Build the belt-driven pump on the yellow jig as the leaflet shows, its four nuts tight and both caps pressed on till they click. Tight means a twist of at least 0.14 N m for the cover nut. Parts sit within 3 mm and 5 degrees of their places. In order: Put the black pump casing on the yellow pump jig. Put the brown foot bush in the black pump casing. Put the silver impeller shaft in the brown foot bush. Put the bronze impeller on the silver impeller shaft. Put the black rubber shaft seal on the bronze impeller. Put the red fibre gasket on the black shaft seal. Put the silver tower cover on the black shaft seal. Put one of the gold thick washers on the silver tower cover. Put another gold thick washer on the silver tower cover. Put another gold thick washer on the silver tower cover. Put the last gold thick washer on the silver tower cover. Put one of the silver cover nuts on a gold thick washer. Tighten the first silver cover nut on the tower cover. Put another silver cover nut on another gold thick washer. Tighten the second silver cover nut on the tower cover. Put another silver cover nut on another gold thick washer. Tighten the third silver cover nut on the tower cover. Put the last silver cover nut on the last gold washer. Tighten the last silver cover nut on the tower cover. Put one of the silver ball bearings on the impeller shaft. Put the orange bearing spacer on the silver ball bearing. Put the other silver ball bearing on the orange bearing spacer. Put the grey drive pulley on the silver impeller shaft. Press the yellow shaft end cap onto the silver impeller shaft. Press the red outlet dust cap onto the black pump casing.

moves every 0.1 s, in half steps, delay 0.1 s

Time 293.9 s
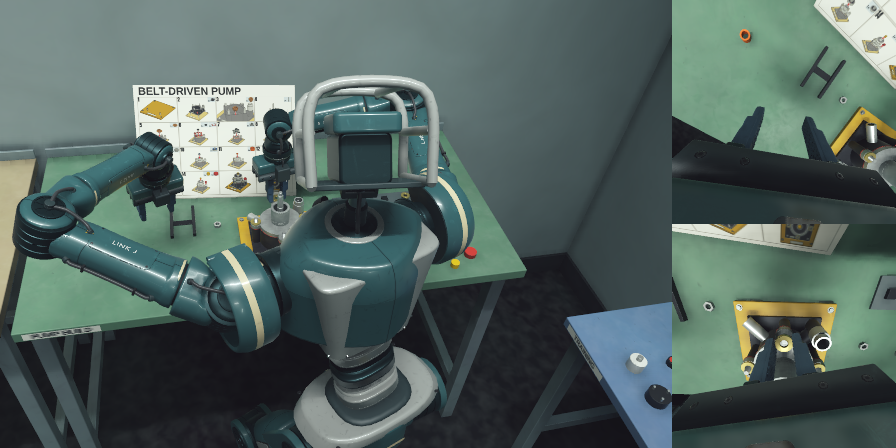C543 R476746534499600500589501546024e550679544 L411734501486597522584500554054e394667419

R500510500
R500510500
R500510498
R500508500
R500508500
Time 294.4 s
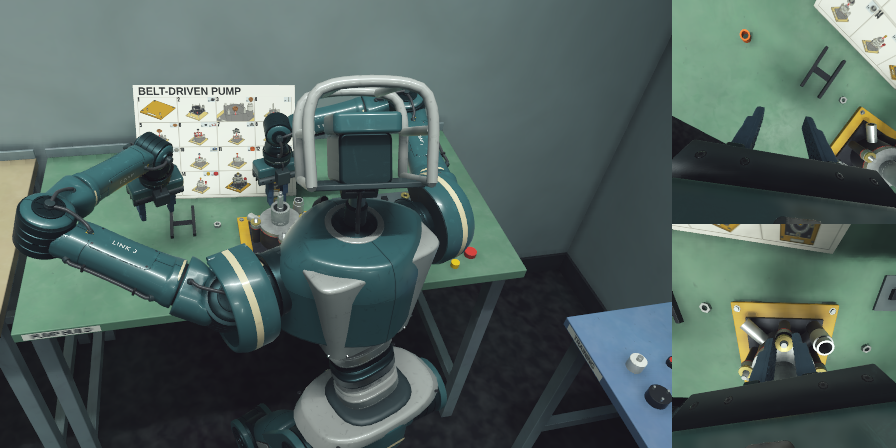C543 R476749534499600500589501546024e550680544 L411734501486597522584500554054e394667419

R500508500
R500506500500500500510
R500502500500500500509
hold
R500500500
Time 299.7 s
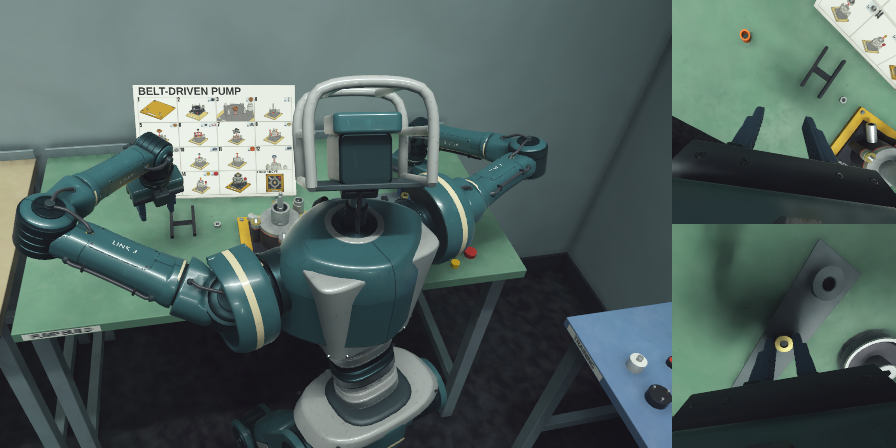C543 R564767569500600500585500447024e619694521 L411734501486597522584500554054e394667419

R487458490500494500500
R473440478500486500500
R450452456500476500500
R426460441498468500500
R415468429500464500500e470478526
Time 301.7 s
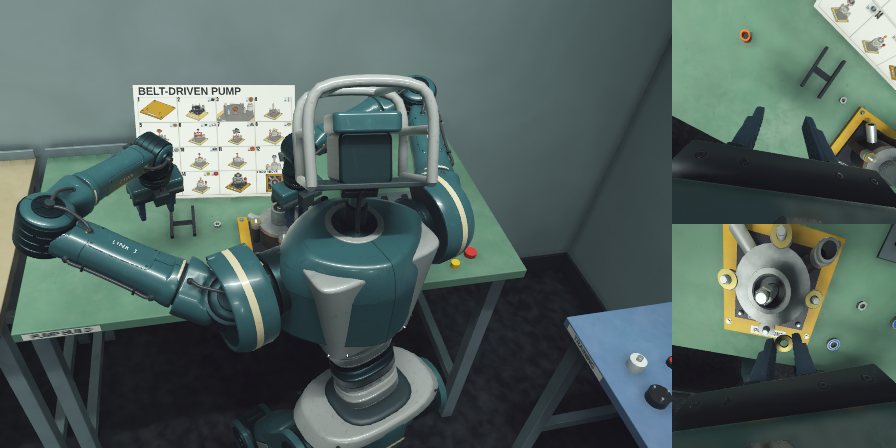C543 R489742505501600501577499563024e554673543 L410734501486597522584500554054e394667419

R480516483498492502500
R493510495498496502500
R498506500500498500500
hold
hold
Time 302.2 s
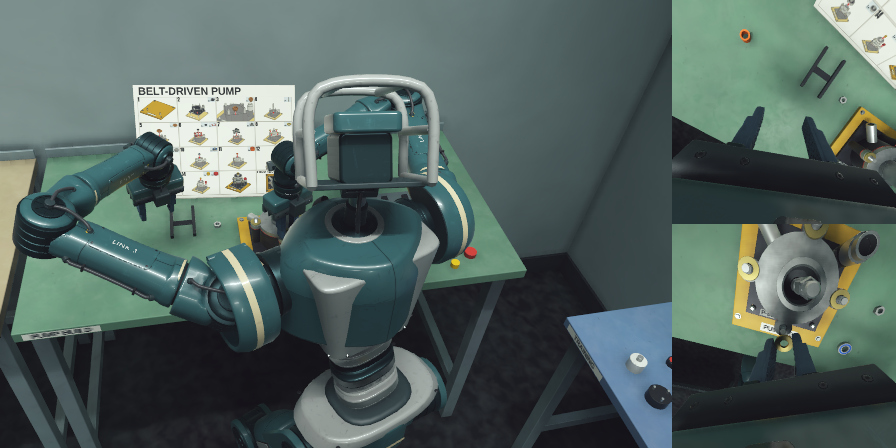C543 R485745502500600500573500568024e547675543 L411734501486597522584500554054e394667419

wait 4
R499500504
R497502506
R495504507
R493502507
R493502507
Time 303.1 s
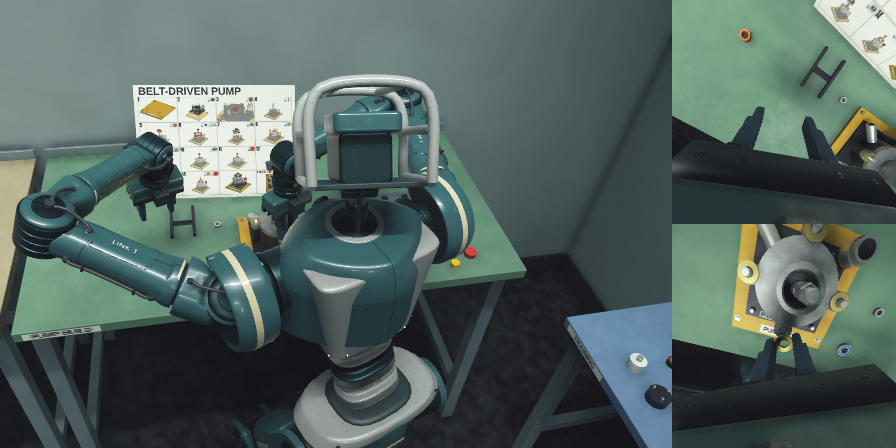C543 R485746503500600500573500568024e547675543 L411734501486597522584500554054e394667419

R495502505
R497502506
R497502504
R498504502
R498506500
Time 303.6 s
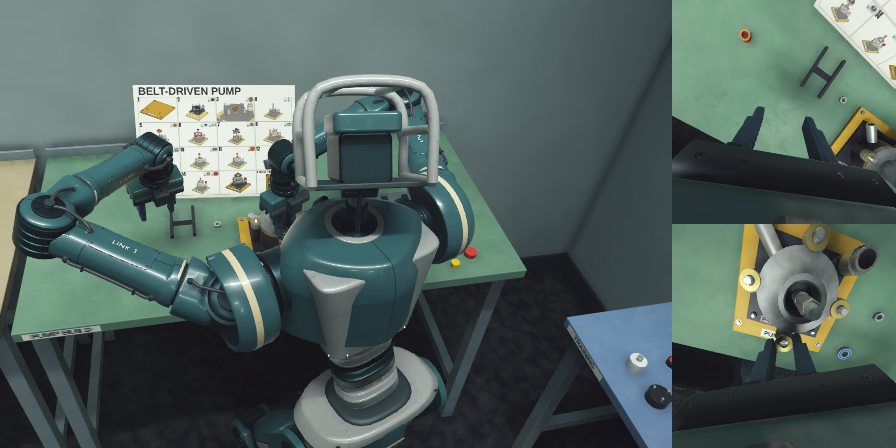C543 R483746504500600500573500568024e546676543 L411734501486597522584500554054e394667419

R500508500
R500510500
R500510500
R500510500
R500510500
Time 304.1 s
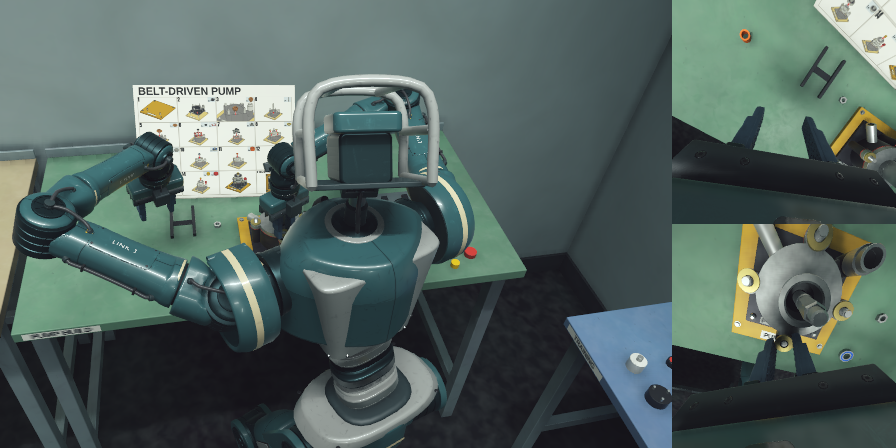C543 R483749504500600500573500568024e546677543 L411734501486597522584500554054e394667419

R500508500
R500508500
R500506500500500500510
R500504500500500500509
hold
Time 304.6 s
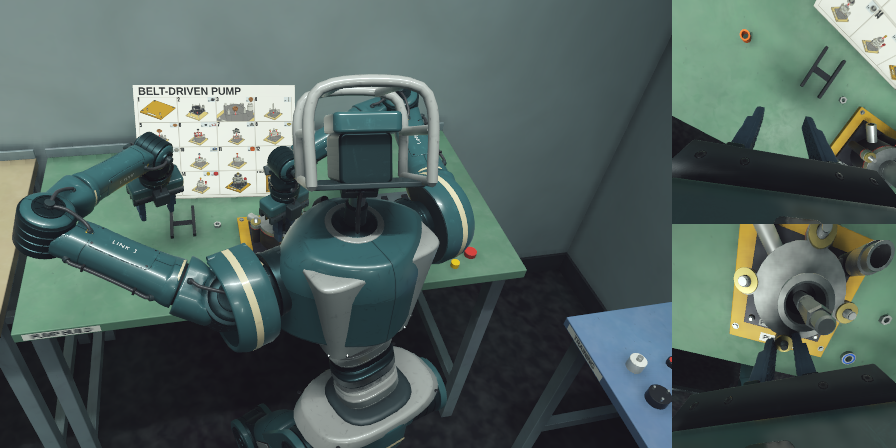C543 R483751504500600500573500568027e545678543 L411734501486597522584500554054e394667419

hold
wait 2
R500490500 L510510512501492496475
R502476502 L521522525499484494500
R511458508 L531534537497472490500
R526448516500500500497 L540540546496460487500
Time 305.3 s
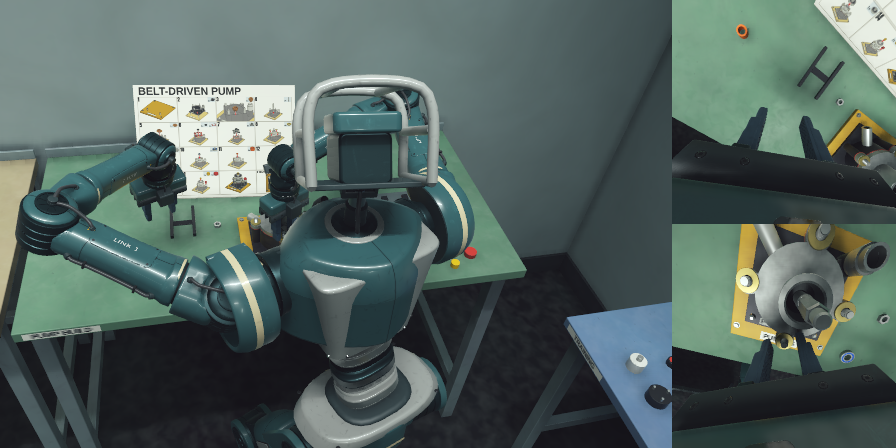C543 R483749504500600500573500568033e546677543 L413736504487597521581498559042e394668423

R558462535 L549550555494448485500
R583488552500498500500e610498508 L554556562492440483500
R596514560500490500500e621512501 L555558565492434483500
R597528558500480500500 L555556565492434485500
R597534558500468498500 L552552560492442487500
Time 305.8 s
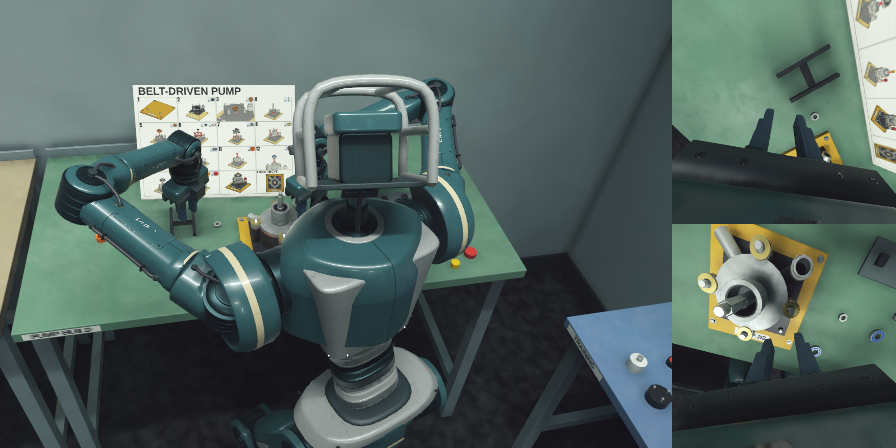C543 R499742515500600500571500570030e568675544 L425749518493599509543494590029e402672446

R597536558500456498500 L545546553491450491500e549530570
R595536558500448498500 L536538542493462493500e543526555
R597536558500444498500 L528530532497474495500
R597536556500444498500 L517518521498484498500
R595536556502444498500 L510510514498492500500
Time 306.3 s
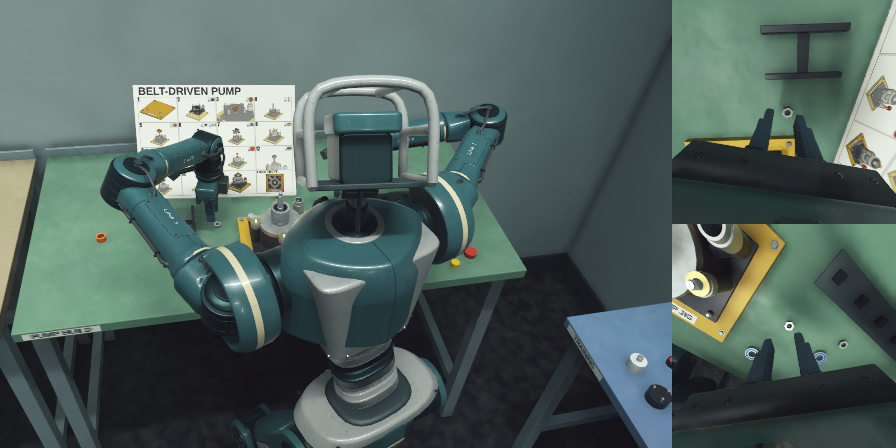C543 R522751529500600500543501590030e599686537 L436760531499600501504499600029e414681463

R587534553502450498500 L505504505500496500500
R576530547500458500500
R561522537500468500500
R549518527500478498500
R532512519500486498500
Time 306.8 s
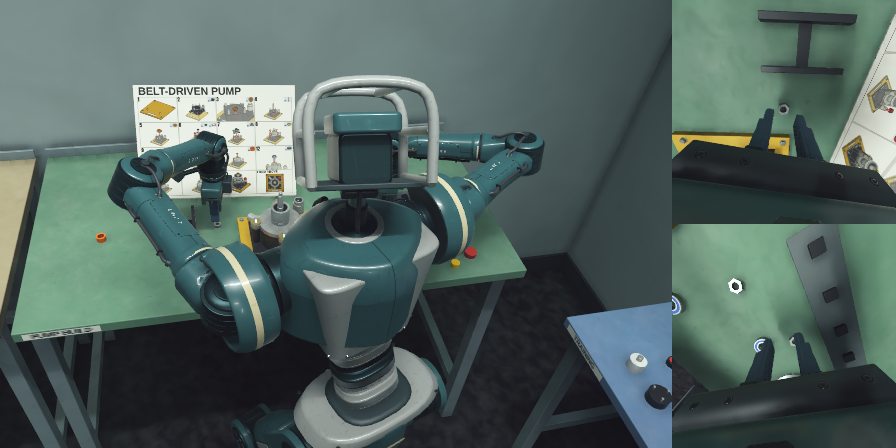C543 R546760543499600500498500600030e618693523 L438762533500600500498500600029e415682465

R517506510
R507502505500498500500
hold
hold
hold
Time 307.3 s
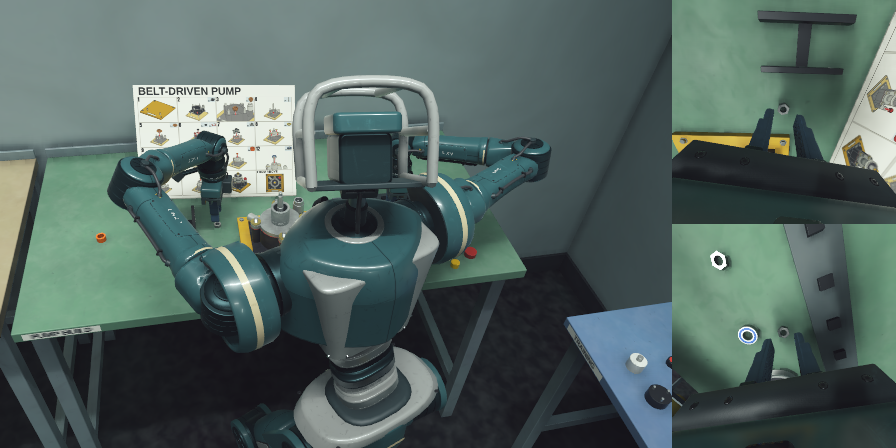C543 R551762546500600500491500600030e620694520 L438762533500600500498500600029e415682465

L500506500500502500500
L500514500500506500500
L500522500500508500500
L502526500500508500500
L502526498
L500524498
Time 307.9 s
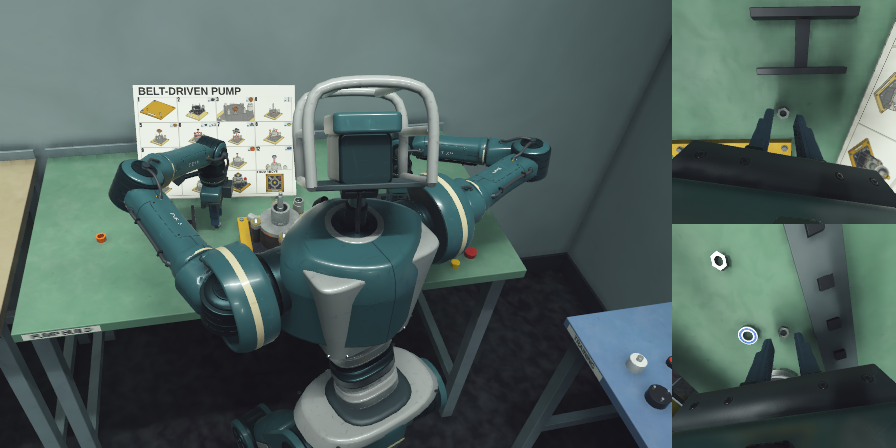C543 R551762546500600500491500600030e620694520 L438766533500600500503500600029e415684466

L498514500
L500508502
hold
hold
L500500500500500500479
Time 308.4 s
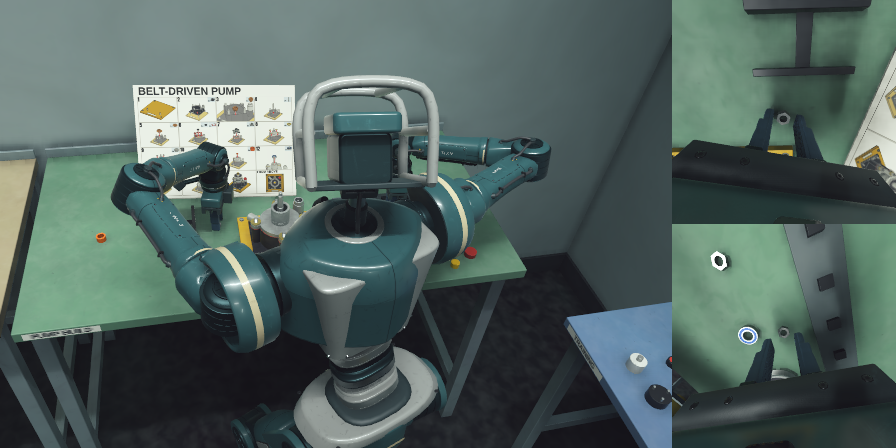C543 R551762546500600500491500600030e620694520 L438770533500600500504500600029e416687466

hold
hold
hold
hold
hold
L500490500
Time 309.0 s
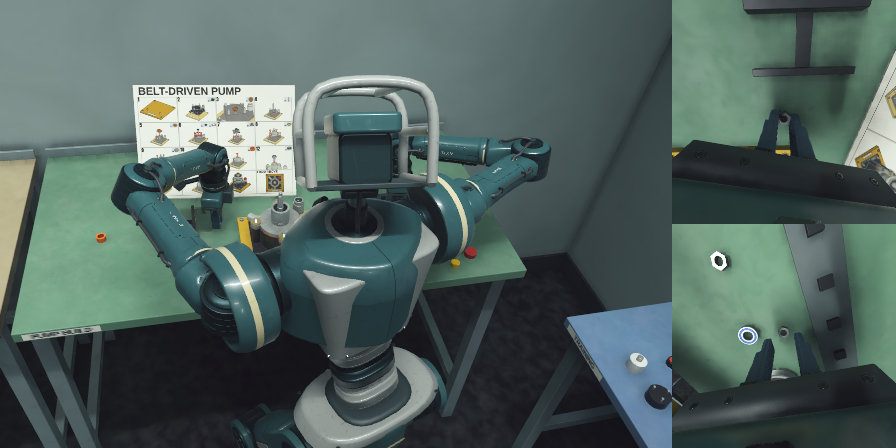C543 R551762546500600500491500600030e620694520 L438770533500600500504500600016e416687466

L502478500
L516464502500506500500
L533452507500512500500
L557438512500520500500
L574430519500528500500
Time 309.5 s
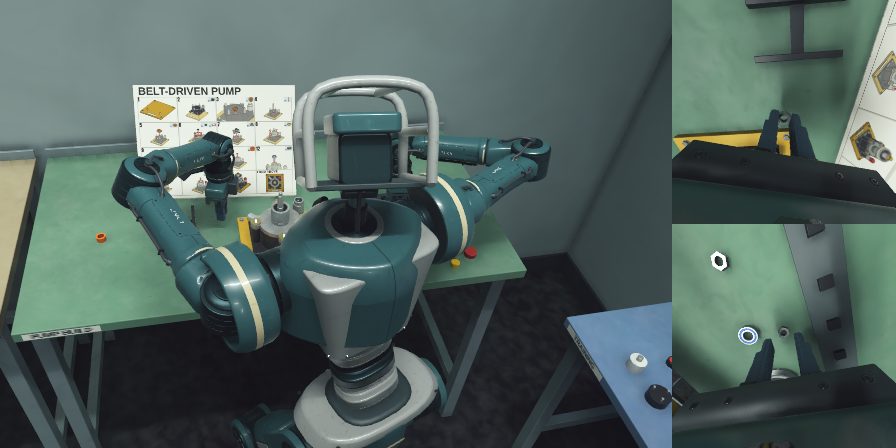C543 R550762546500600500491500600030e620694520 L442763533500600500508500600016e417683467

L583434528500532500500
L586440537500534500500
L591452539498536500500
L596460536500534500500
L599462512500530500500
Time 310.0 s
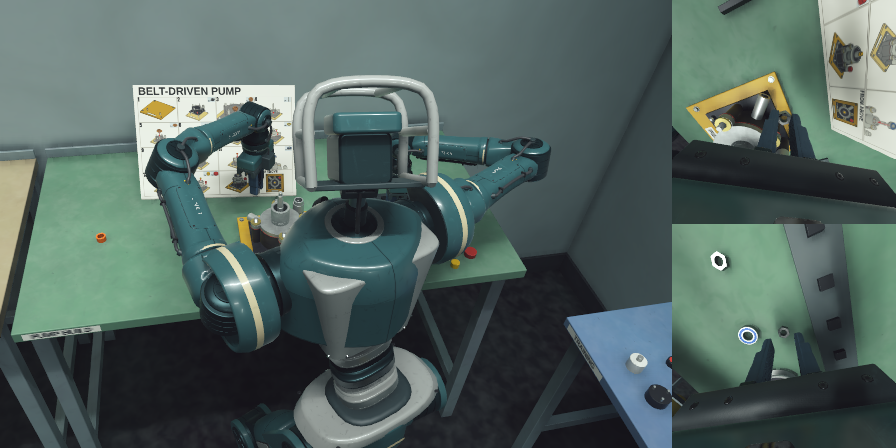C543 R551762546500600500491500600030e620694520 L466746542500600500540500592016e431677475

L597460486502526500500
L591472456500516500500
L583490439500506500500
L564510432
L546522434
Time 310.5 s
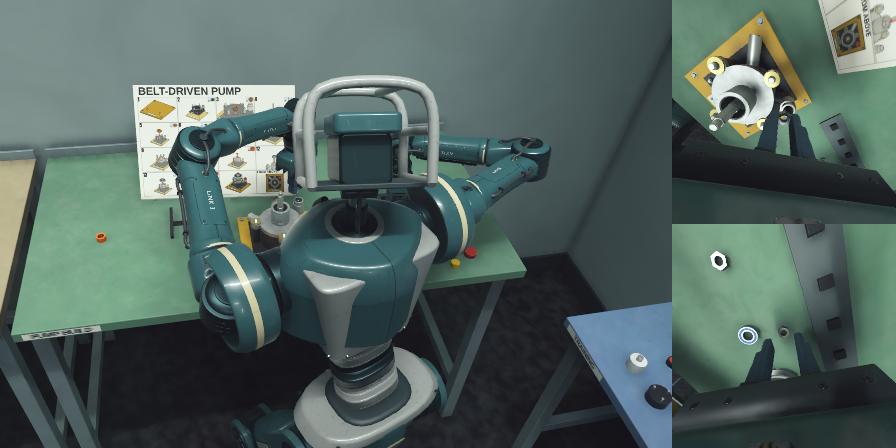C543 R551762546500600500491500600030e620694520 L490739534499600500553500585016e441672478

L530526444e493488493
L520524456
L512516475
L504510486
L501504494
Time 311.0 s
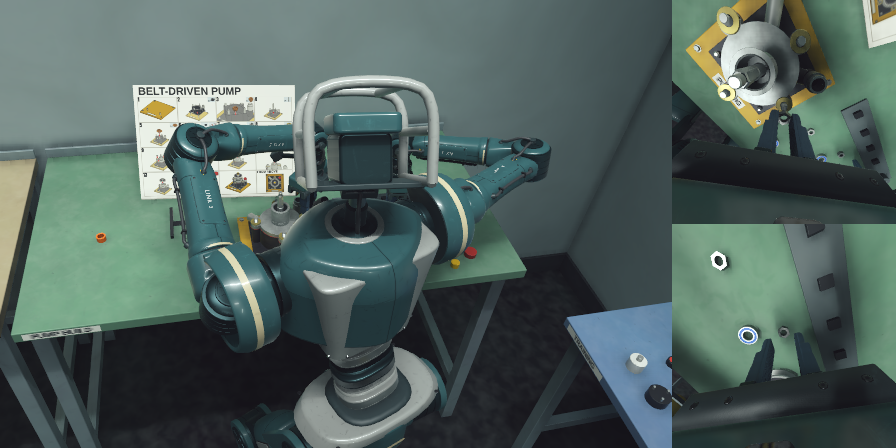C543 R551762546500600500491500600030e620694520 L497744522500600500553500585016e440669476

hold
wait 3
L498500502
L495500503
L493502505
L491502507
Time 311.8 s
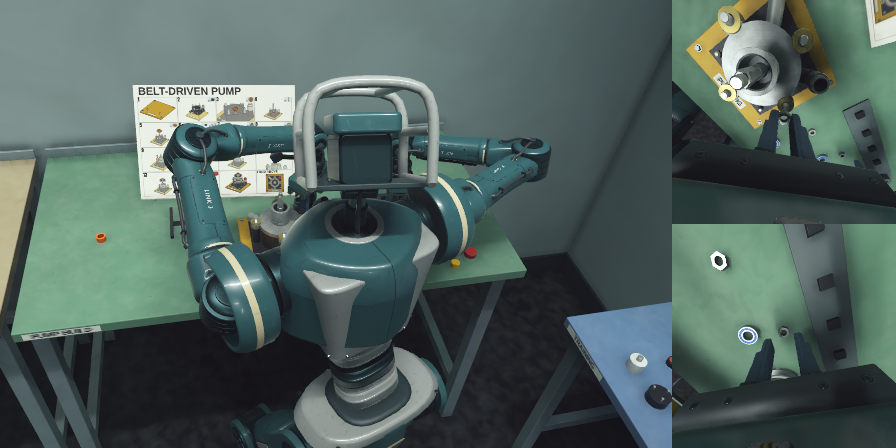C543 R551762546500600500491500600030e620694520 L496745522500600500553500585016e440670476

L491502505
L493502503
L498502502
L500504502
L500508502
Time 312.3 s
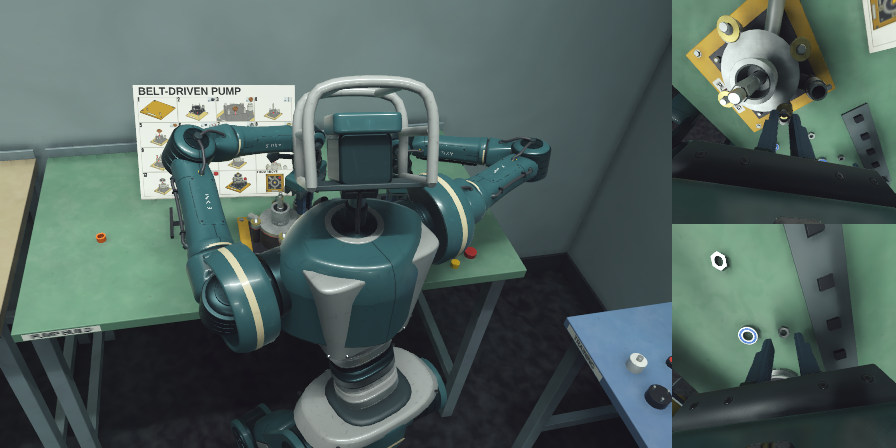C543 R551762546500600500491500600030e620694520 L495745523500600500553500585016e439670476

L500508500
L500508500
L500508500
L500506500
hold
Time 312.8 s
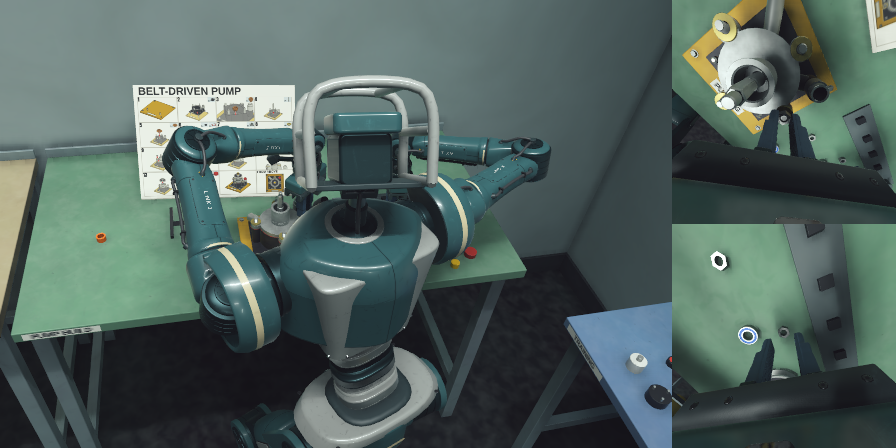C543 R551762546500600500491500600030e620694520 L495747523500600500553500585016e439671477

hold
L500504502500544500500
L500504502500586500500
L500504500500604500500
L500504500500606500500
L500504500500608500500
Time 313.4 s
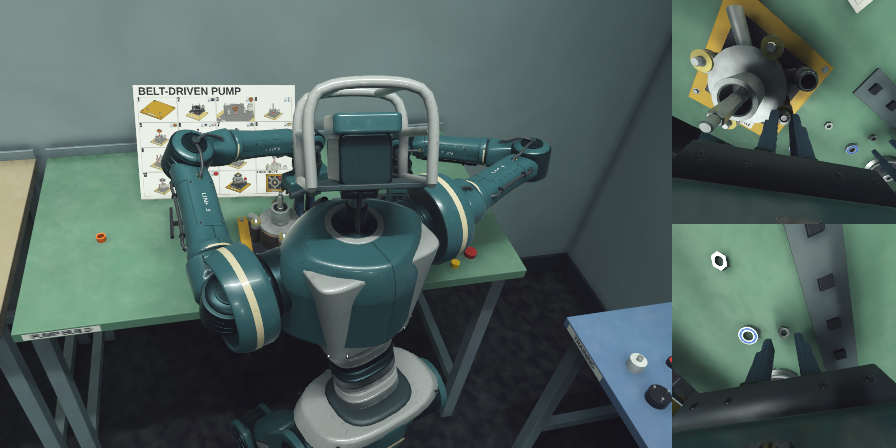C543 R551762546500600500491500600030e620694520 L495747523500600500587500549016e438674477

L500504500500608500500
L500504500500608500500
L500504500500608500500
L500504500500608500500
L500504500500608500500
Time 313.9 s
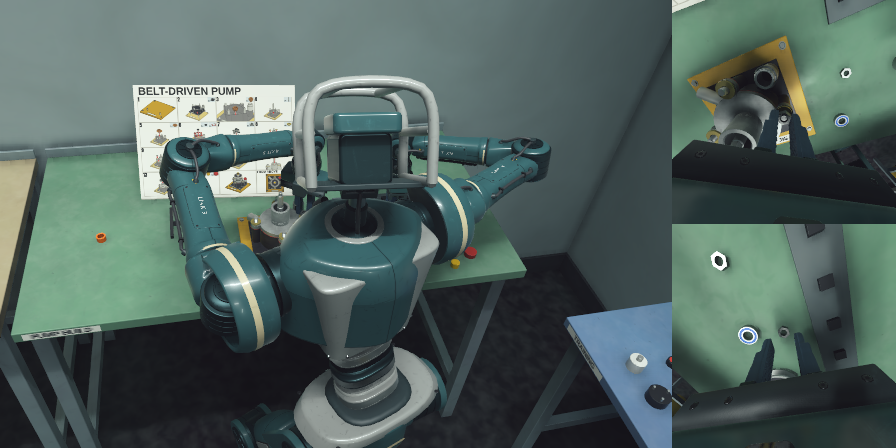C543 R551762546500600500491500600030e620694520 L495748523500600500589500455016e436679477

L500504500500608500500
L500504500500608500500e500508502
L500504500500608500500
L500504500500608500500
L498504500500608500500
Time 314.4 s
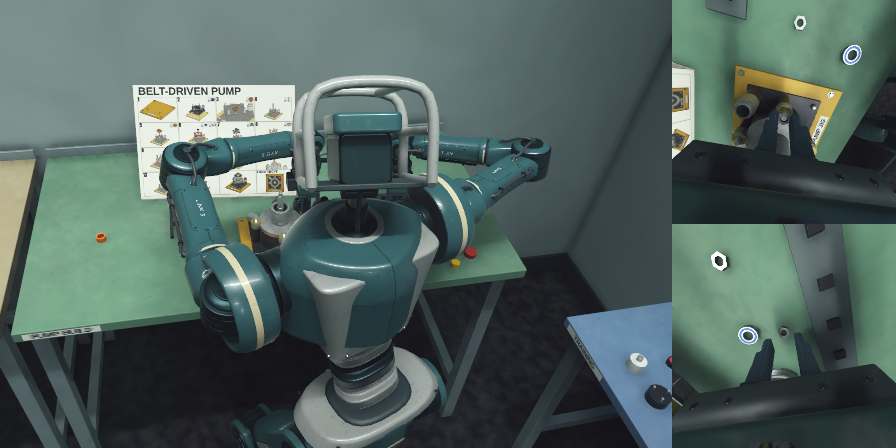C543 R551761546500600500491500600030e620694520 L495748523501600500513500401016e435682478

L498504500500606500500
L498504500500606500500
L498504500500608500500
L498504502500608500500
L498504502500608500500
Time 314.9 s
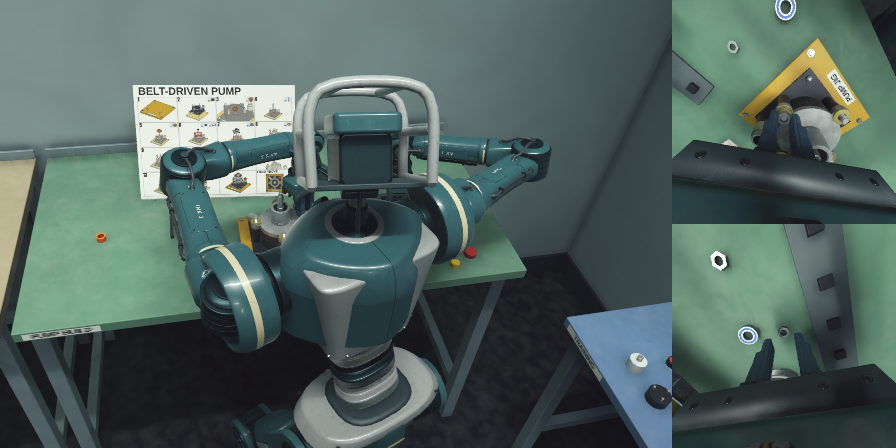C543 R551762546500600500491500600030e620694520 L495748523501600500425501434016e434685478

L498504502502608500500
L498504502502606500500
L498504502500608502500
L498504502500600502500
L498504502500564500500
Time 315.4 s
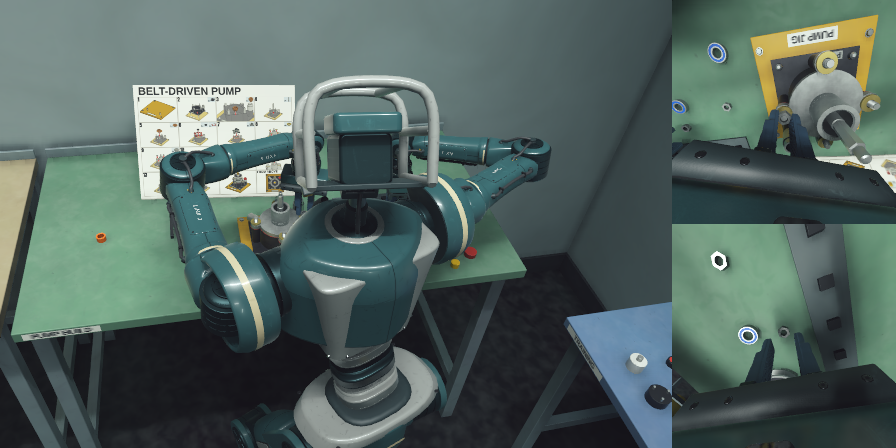C543 R551762546500600500491500600030e620694520 L495748523501600500403501525016e434687478

hold
L498504502502506500500
hold
hold
L500500500500500500500
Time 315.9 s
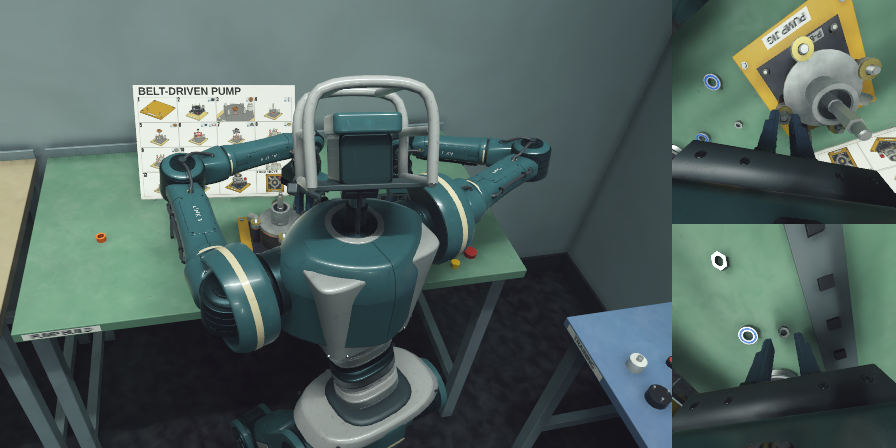C543 R551762546500600500491500600030e620694520 L495748523501600500414501552016e434688478

hold
hold
hold
L500500500500500500511
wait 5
L500500500500498500500
L500502502500464500500
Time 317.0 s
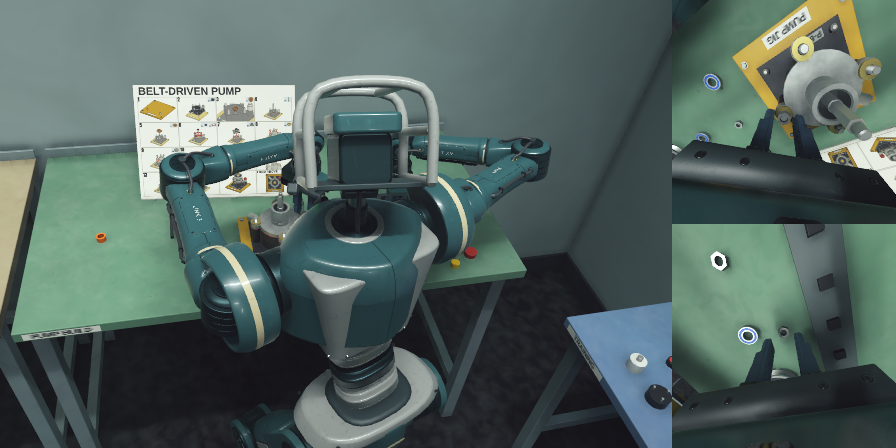C543 R551762546500600500491500600030e620694520 L495748523501600500414501552027e434688478

L500504502500420500500
L500502500500396500500
L500500500500392500500
L500500500500392500500
L500500500500390500500
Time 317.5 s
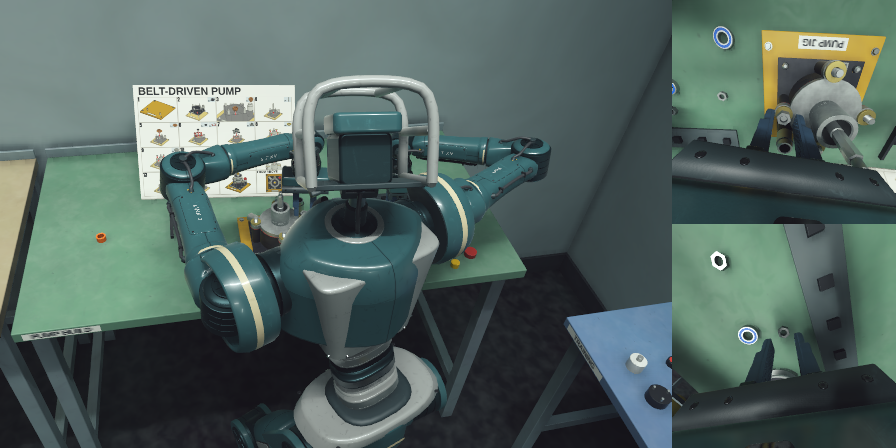C543 R551762546500600500491500600030e620694520 L495748523501600500400501497027e434687478

L500500500500390500500
L500500500500390500500
L500500500500392500500
L500500500500392500500
L500500500500392498500
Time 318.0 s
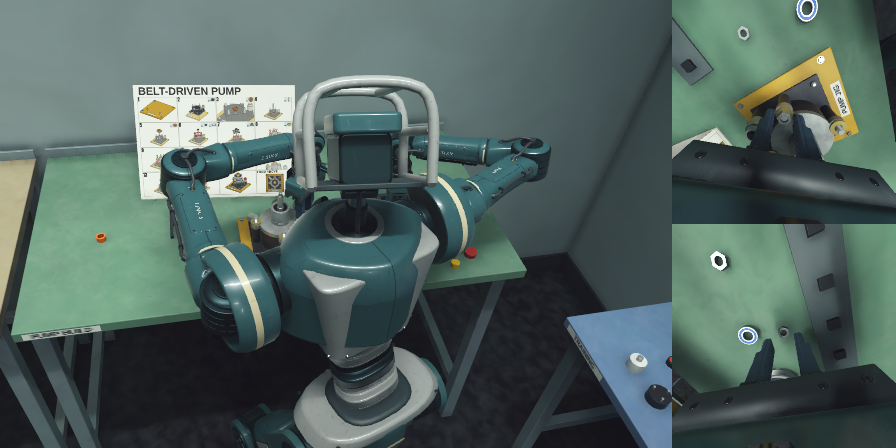C543 R551762546500600500491500600030e620694520 L495748523500600500459500409027e435685478

L500500500500390498500e500486498
L500500500500390500500
L502498500500390500500
L502498500500392500500
L500500500500392500500
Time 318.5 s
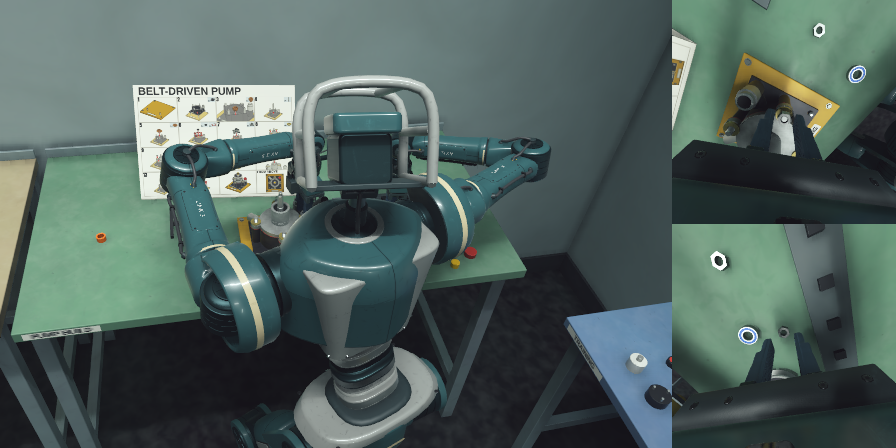C543 R551762546500600500491500600030e620694520 L495748523501600500555500416027e435682478

L498500500500392500500
L500500500500390500500
L500500500500390500500
L500500500500392500500
L500500500500390500500
